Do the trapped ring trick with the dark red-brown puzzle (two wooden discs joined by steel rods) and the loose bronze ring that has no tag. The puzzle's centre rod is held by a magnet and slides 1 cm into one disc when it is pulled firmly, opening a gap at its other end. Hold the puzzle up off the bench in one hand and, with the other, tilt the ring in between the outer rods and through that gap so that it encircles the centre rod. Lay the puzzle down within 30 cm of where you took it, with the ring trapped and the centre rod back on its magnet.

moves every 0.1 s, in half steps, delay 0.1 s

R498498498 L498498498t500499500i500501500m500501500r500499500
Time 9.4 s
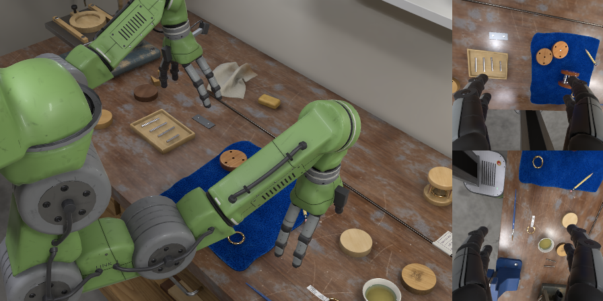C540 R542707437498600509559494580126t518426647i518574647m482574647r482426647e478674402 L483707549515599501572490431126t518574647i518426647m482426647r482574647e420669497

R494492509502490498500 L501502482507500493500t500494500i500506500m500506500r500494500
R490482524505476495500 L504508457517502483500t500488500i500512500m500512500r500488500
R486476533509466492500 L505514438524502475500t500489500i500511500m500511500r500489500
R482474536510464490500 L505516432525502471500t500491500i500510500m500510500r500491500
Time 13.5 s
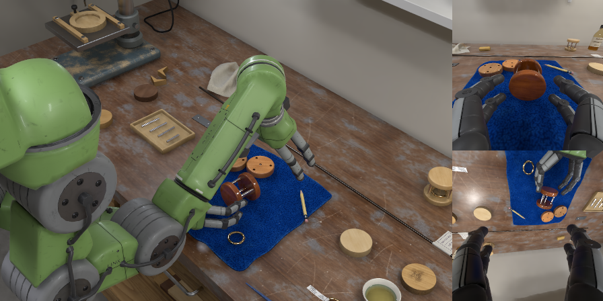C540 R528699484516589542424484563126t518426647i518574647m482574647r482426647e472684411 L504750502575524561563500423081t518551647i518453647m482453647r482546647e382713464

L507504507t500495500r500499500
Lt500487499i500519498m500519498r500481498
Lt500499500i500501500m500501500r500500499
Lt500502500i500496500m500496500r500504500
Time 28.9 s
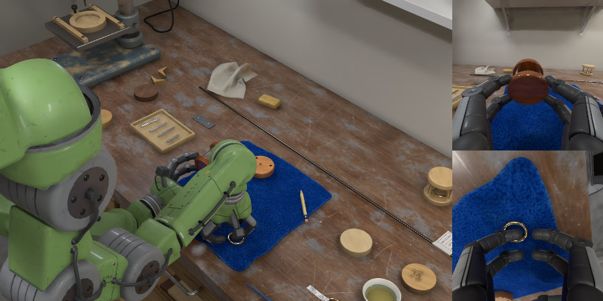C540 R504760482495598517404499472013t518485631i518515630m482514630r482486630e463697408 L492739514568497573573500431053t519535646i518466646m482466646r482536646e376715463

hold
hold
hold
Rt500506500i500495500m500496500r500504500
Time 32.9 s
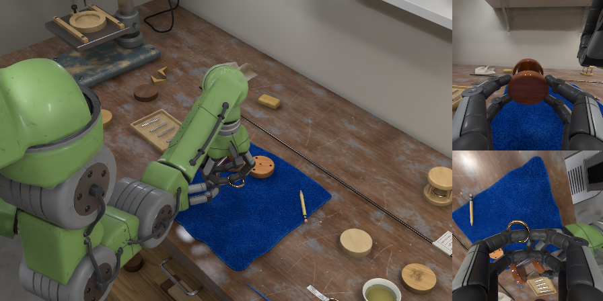C540 R504727496502600507406504467000t518494630i518510630m482506631r482494631e468682423 L492739514568497573573500432053t520535646i518466646m482466646r482536646e376715463

R467470561
R457486563500498498500
R453494562
R455506553t500503498i500497498m500493496r500507496
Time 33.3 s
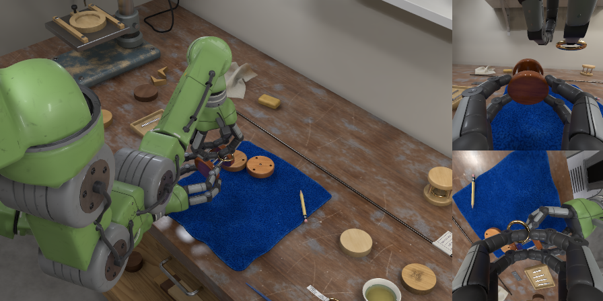C540 R497722509505600503407506464000t518494630i518510630m482506631r482494631e468676435 L492739514568497573573500432053t520535646i518466646m482466646r482536646e376715463

R460516544i500496498
R467522533t500504498i500495498m500492495r500508495
R477522521i500494497m500491494r500509494
R487514508t500504497i500493496m500490494r500510494
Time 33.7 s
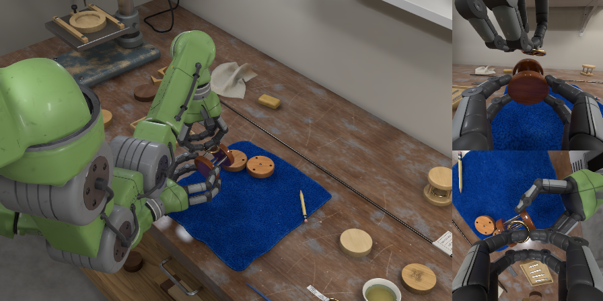C540 R490725518505600503407506464000t518494630i518510630m482506631r482494631e466675443 L491739514568497573573500432053t520535646i518466646m482466646r482536646e376715463

R496504501i500494497m500492495r500508495
R500500498t500502499i500497499m500494497r500506497
Rt500501499i500498499m500495498r500505498
hold
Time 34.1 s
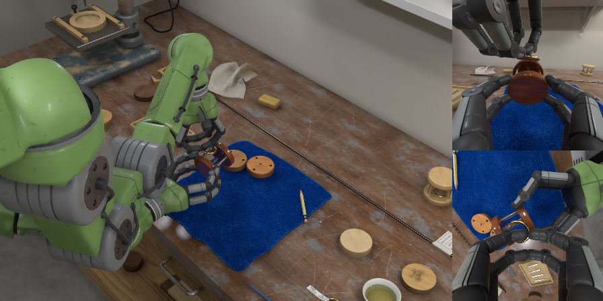C540 R489727519505600504407506464000t518494630i518510630m482506631r482494631e465676443 L491739514568497573573500431053t520535646i518466646m482466646r482536646e376715463

R502504498500500502500m500495497r500505497
R506512499503498504500t500502499
R508516500e508502500
R508514500504498501500e506502499
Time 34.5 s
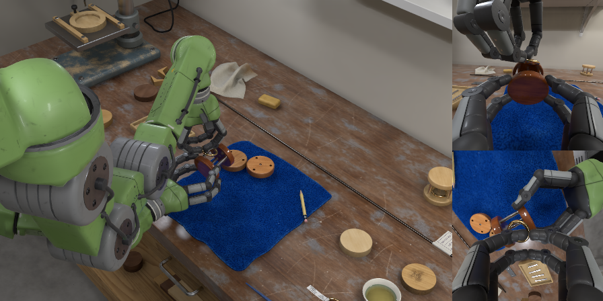C540 R490728520503600505407505464000t518494630i518510630m482506631r482494631e466677443 L491739514568497573573500431053t520535646i518466646m482466646r482536646e376715463

R506506501506498499500
R502502500507500495500
R502496500512500490500
R500494498516500487500
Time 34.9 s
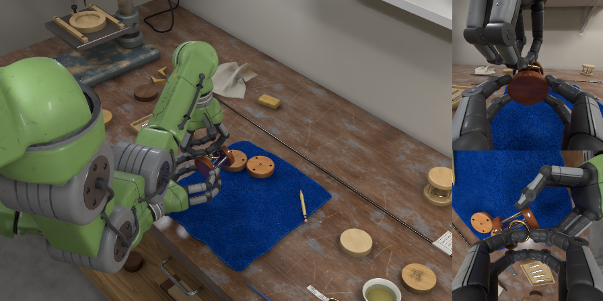C540 R491730521505599509407508464000t518494630i518510630m482506631r482494631e466678442 L492739514569497573573500431053t520535646i518466646m482466646r482536646e376714463

R499494496517502484500
R501494496517502484500
R504494497514500487500
R506494501510500490500
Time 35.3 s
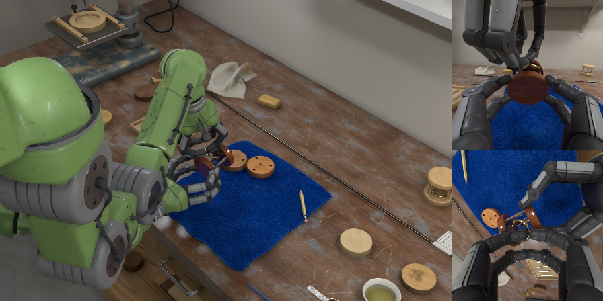C540 R492729521515597521409522466000t518494630i518510630m482506631r482494631e463684435 L491739514569497573573500431053t520535646i518466646m482466646r482536646e376714463

R507498505
R507506505
R507508505
R505506503
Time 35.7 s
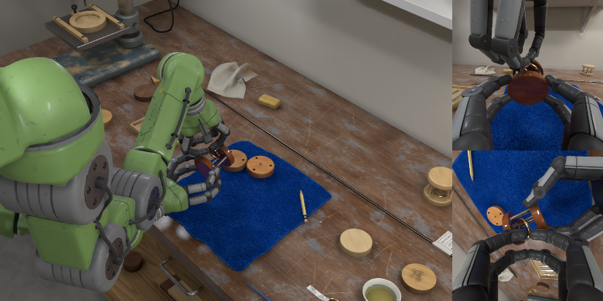C540 R493729522519595524409526467000t518494630i518510630m482506631r482494631e462685434 L492739514568497573573500431053t520535646i518466646m482466646r482536646e376714463

hold
hold
hold
hold
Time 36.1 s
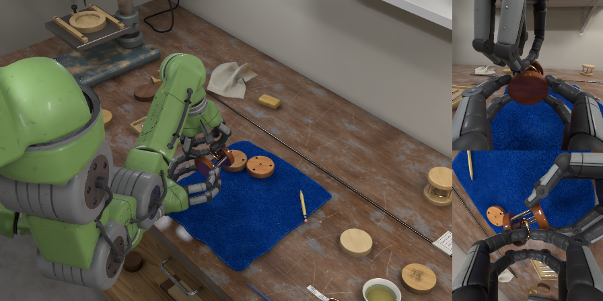C540 R494730523519595524409526467000t518494630i518510630m482506631r482494631e463685435 L491739514569497573573500431053t520535646i518466646m482466646r482536646e376714463

Ri500498499m500496498r500504498
Rt500501500i500499500m500498500r500502500
Rt500499500i500501500m500501500r500499500
Rt500498500i500502500 Lt498466488i501546479m501546480r501452479
Rt500497500i500502500m500502499r500498499 Li501546479m501546480r501452479
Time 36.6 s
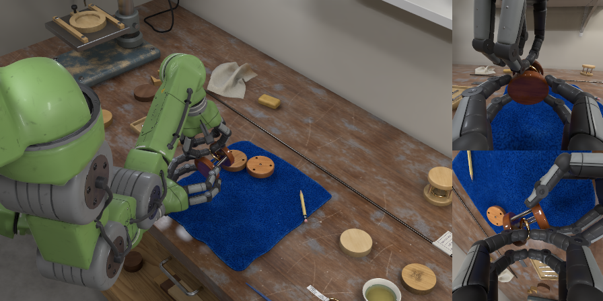C540 R494730523519595524409526467001t518494631i518511630m482507632r482493632e463685435 L491739514568497573573500431053t520535646i518466646m482466646r482536646e376714463

Rt500494500i500506500m500507499r500493499 Li501546479m501546480r501452479
Rt500492500i500507500m500509499r500491499 Lt499466488i501546479m501546480r501452479
Li501546479m501546480r501452479
Ri500505501 Li501546479m501546480r501452479
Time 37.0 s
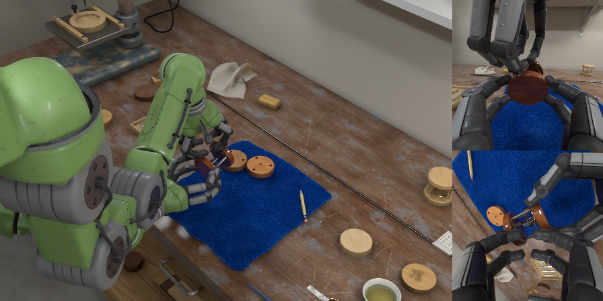C540 R494730523519595524409526467014t518486631i518516630m482514631r482486631e463685435 L491739514569497573573500431053t519535646i518466646m482466646r482536646e376714463

Rm500501500r500499500 Li501546479m501546480r501452479
Ri500504501 Li501546479m501546480r501452479
Rt500498501i500504502 Li501546479m501546480r501452479
R499498496 Li501546479m501546480r501452479
R497486494i500505502 Li501546479m501546480r501452479
R495474493 Li501546479m501546480r501452479
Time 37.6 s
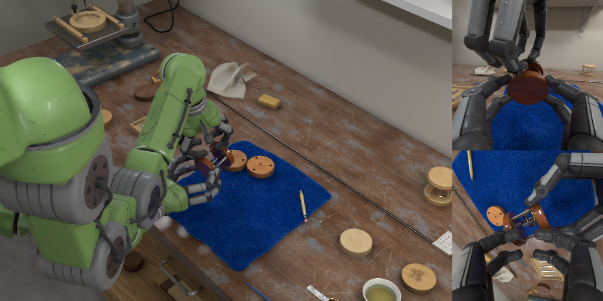C540 R494730522519595524409526467016t518485630i518517630m482516631r482484631e463685435 L492739514569497573573500431053t519535646i518466646m482466646r482536646e376714463

R492466491 Li501546479m501546480r501452479
R494468491i500498500 Li501546479m501546480r501452479
R497478493i500495500 Li501546479m501546480r501452479
Rt500501499i500495499 Li501546479m501546480r501452479
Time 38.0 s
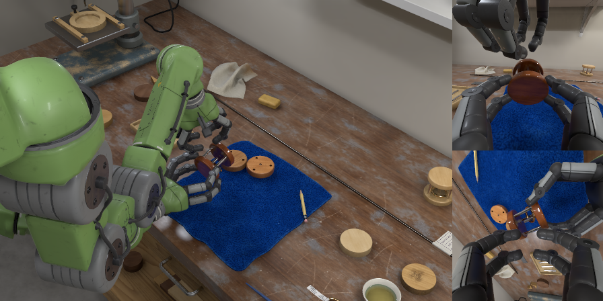C540 R493724521519595524409526467021t518483631i518520631m482516631r482484631e462684434 L491739514568497573573500431053t519535646i518466646m482466646r482536646e376714463

Li501546479m501546480r501452479
Rt500501500 Li501546479m501546480r501452479
R503496493t500496500i500502500m500503500r500497500 Li501546479m501546480r501452479
R523484471t500491500i500508500m500509500r500491500 Li501546479m501546480r501452479
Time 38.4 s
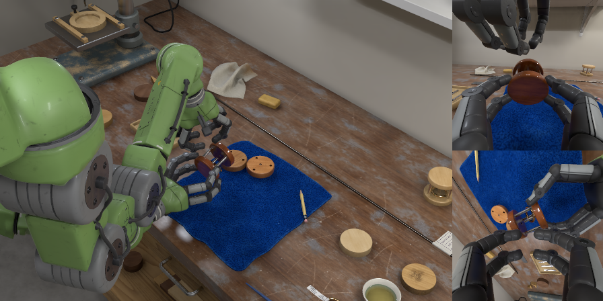C540 R493723521519595524409526467017t518484630i518517630m482516631r482484631e462683434 L492739514568497573573500431053t519535646i518466646m482466646r482536646e376714463

R545472445t500486500i500514500m500514500r500486500 L500498498500500502500i501546479m501546480r501452479
R558466430t500485505i500517506m500517506r500483506 L503494495492502510500i501546479m501546480r501452479
R562470427t500486511i500517513m500517513r500483513 L509490492481502520500i501546479m501546480r501452479
R566482429t500485514i500517514m500517514r500483514 L510488490476504525500i501546479m501546480r501452479
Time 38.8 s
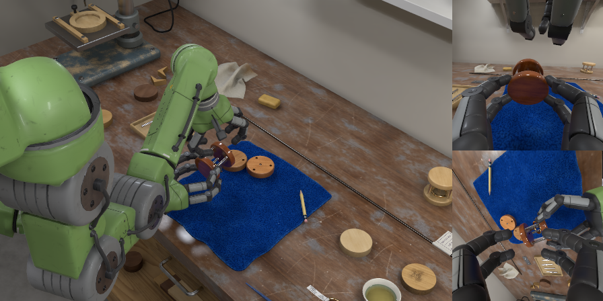C540 R502718510518595524409526467049t518467634i518533635m482532635r482468635e464684428 L492739514569503572572501431053t519535646i518466646m482466646r482536646e376714463

R568494430t500485510i500517509m500517509r500483509 L513490492474504525500i501546479m501546480r501452479
R567504432t500484505i500517504m500517504r500483504 L511490494474504525500i501546479m501546480r501452479
R561508438t500485501i500514501m500514501r500486501 L511490492474504525500i501546479m501546480r501452479
R553506447t500489500 L513490492474504525500i501546479m501546480r501452479
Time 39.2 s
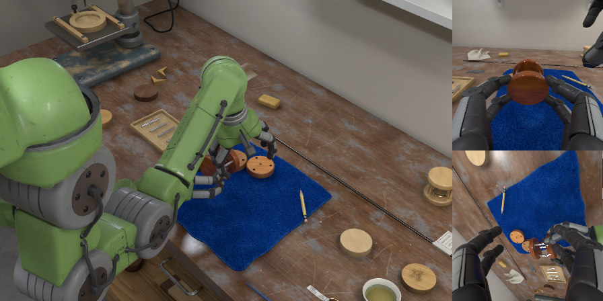C540 R516718496518595524409526467092t518447647i518555647m482555647r482445647e468685420 L495738512568529568570501429053t519535646i518466646m482466646r482536646e376712463

R541504458e508496480 L513490492474504525500i501546479m501546480r501452479e518494501
R522502476t500498500 L513490492474504525500i501546479m501546480r501452479e537498503
R506500491 L513490493475504527500i501546479m501546480r501452479e546494506
L513490495475504527500i501546479m501546480r501452479
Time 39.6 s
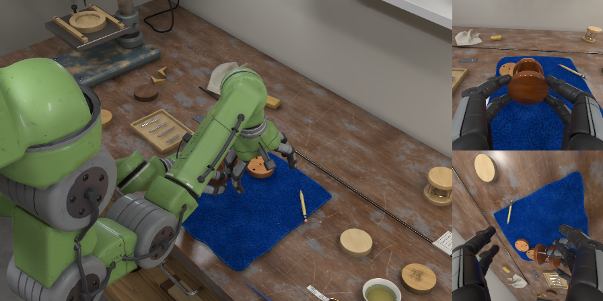C540 R523718489518595524409526467106t518439647i518561647m482560647r482440647e469685416 L497737510562552558569500427053t519535646i518466646m482466646r482536646e381710463

L511492494476504525500i501546479m501546480r501452479
L505494495485502515500i501546479m501546480r501452479
Li501546479m501546480r501452479
Li501546479m501546480r501452479
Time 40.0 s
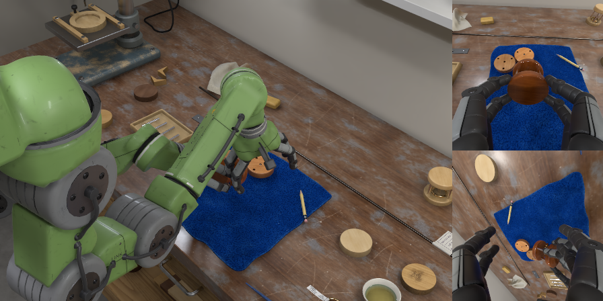C540 R523719490518595524409526467106t518439647i518561647m482561647r482440647e469685416 L499737509554568549567500426053t519535646i518466646m482466646r482536646e390708465

L498498498502500498500i501546479m501546480r501452479
L503510493510502488500i501546479m501546480r501452479
L508522488518502478500i501546479m501546480r501452479
L509528484523504473500i501546479m501546480r501452479
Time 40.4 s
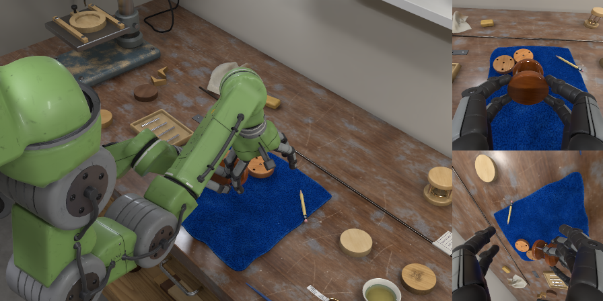C540 R523718489519595524409526467106t518439647i518561647m482561647r482440647e469685416 L500738509558563551566500425053t519535646i518466646m482466646r482536646e389709465

L511526482525504473500i501546479m501546480r501452479
L511528482525504473500i501546479m501546480r501452479
L513528481525506471500i501546479m501546480r501452479
L511530484523506471500i501546479m501546480r501452479
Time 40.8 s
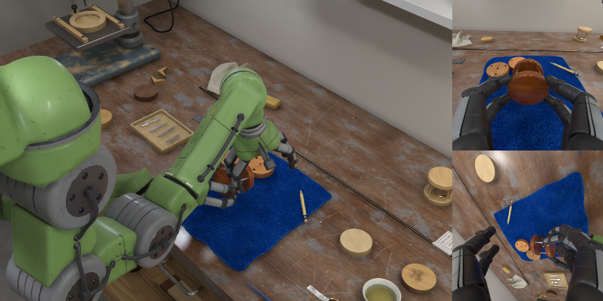C540 R523718489519595524409526467106t518439647i518561647m482561647r482440647e469685416 L503743506569542559565500424053t519535646i518466646m482466646r482536646e383711464

L511532482521506474500i501546479m501546480r501452479
L508532486515504483500i501546479m501546480r501452479
L502528491i501546479m501546480r501452479
L498516498i501546479m501546480r501452479
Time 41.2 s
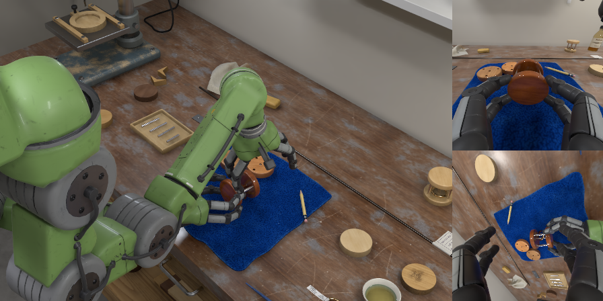C540 R523718489519595524409526467106t518439647i518561647m482561647r482440647e469685416 L505750503576523561562501422053t519535646i518466646m482466646r482536646e383714464

Li501546479m501546480r501452479
Li501546479m501546480r501452479
Li501546479m501546480r501452479
Lt499474493i501537487m501537488r501462488
Lt500491499i500513498m500513498r500486498
Lt500501500i500500501m500500501r500500501
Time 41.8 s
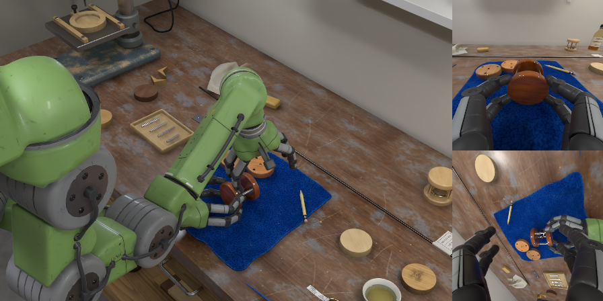C540 R523718489519595524409526467106t518439647i518561647m482561647r482440647e469685416 L505751503576523561562500422053t519535646i518466646m482466646r482536646e384714464

Lt500501500i500499500m500499500r500501500
Lt500501500i500499500m500499500r500501500
Lt500502499i500499499m500499499r500501499
Lt500505500i500494500m500495500r500504500
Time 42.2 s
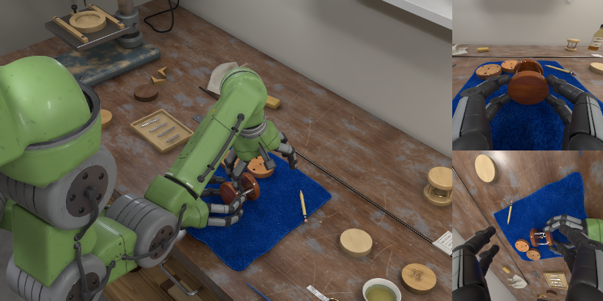C540 R523718489519595524409526467106t518439647i518561647m482561647r482440647e469685416 L505751503576523561562501422058t519538646i518463646m482462647r482539647e384714464

Lt499511501i500487500m500488500r500511500
Lt499513501i500485500m500484500r500515500
Lm500489500r500510500
Li500495500m500495500r500504500
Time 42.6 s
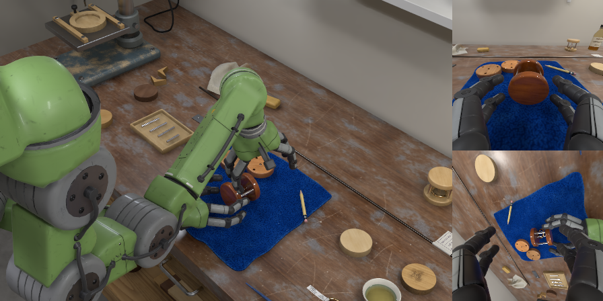C540 R523718489519595524409526467106t518439647i518561647m482561647r482440647e469685416 L505751503576523561562501422084t519550647i518450646m482449647r482551647e384714464

hold
hold
hold
L495498495
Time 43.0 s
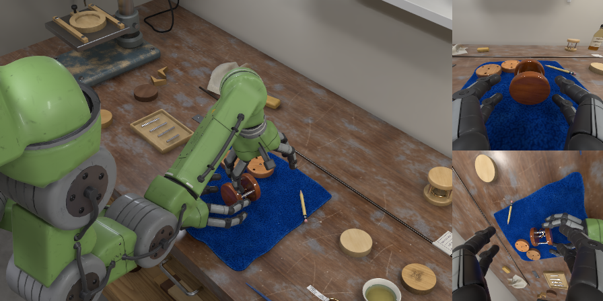C540 R523718489519595524409526467106t518439647i518561647m482561647r482440647e469685416 L505751503576523561562501422089t518553647i518447646m482447647r482553647e384714464

L478490482
L459480467
L452468460
L452458462
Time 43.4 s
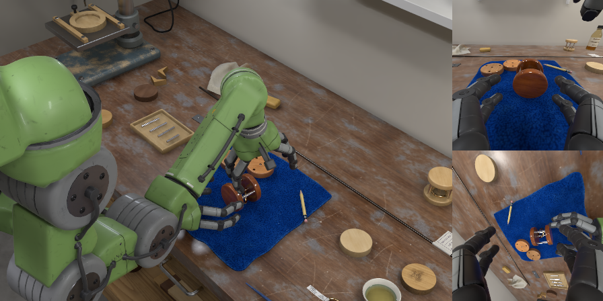C540 R523719489518595524409526467106t518439647i518561647m482561647r482440647e469685416 L500749499576523561562501422089t518553647i518447646m482447647r482553647e379714464

L455454466
L462456469
L478472480
L492488491
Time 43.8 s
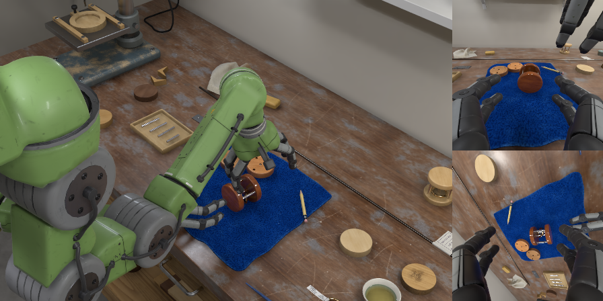C540 R523718489519595524409526467106t518439647i518561647m482561647r482440647e469685416 L491740492576523560562500422089t518553647i518447646m482447647r482553647e370712466

hold
hold
hold
hold
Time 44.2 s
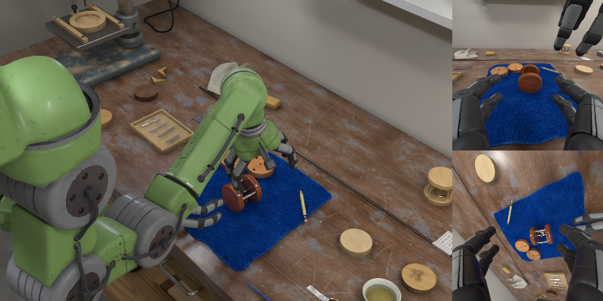C540 R523719489519595524409526467106t518439647i518561647m482561647r482440647e469685416 L491739492576523561562501422089t518553647i518447646m482447647r482553647e369712467

hold
hold
hold
hold
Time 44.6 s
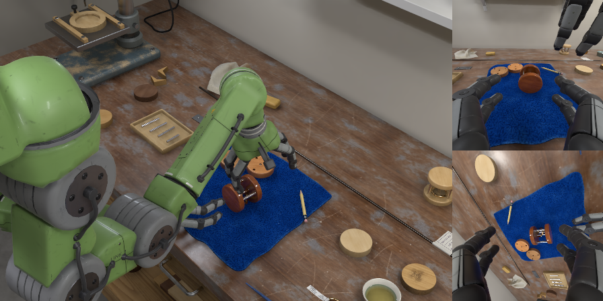C540 R523718489519595524409526467106t518439647i518561647m482561647r482440647e469685416 L491739492576523561562501422089t518553647i518447646m482447647r482553647e369712467

hold
hold
hold
hold
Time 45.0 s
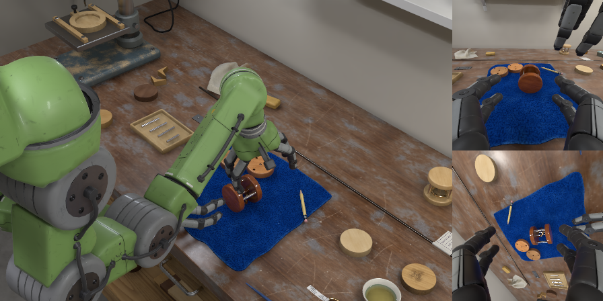C540 R523718489519595524409526467106t518439647i518561647m482561647r482440647e469685416 L491739492576523561562501422089t518553647i518447646m482447647r482553647e369712467

hold
hold
hold
hold
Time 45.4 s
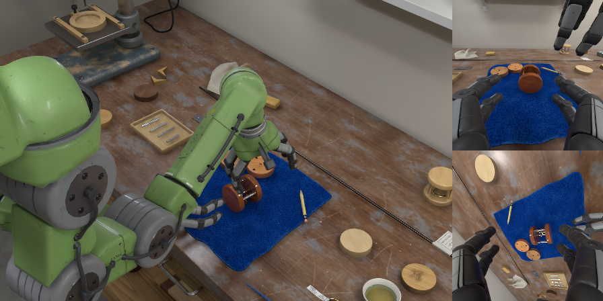C540 R523718489519595524409526467106t518439647i518561647m482561647r482440647e469685416 L491739492576523561562501422089t518553647i518447646m482447647r482553647e369712467

done
